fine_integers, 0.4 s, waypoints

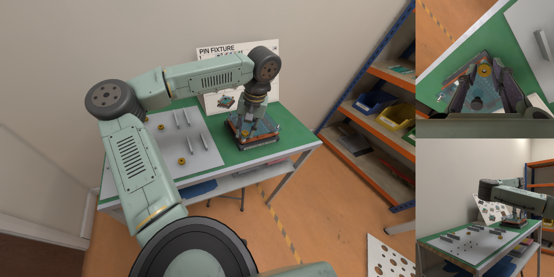R 601 -229 92, 0 0 -100, 51 86 0, 33. Base. Camera 233 -15 503, 66 -13 -74, -19 -98 0
60053,-22875,9195,8232,30306,-23,3295,0,0,0

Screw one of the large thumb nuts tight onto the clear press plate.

60053,-22872,9371,-6773,30659,6,3303,1,-5,-1
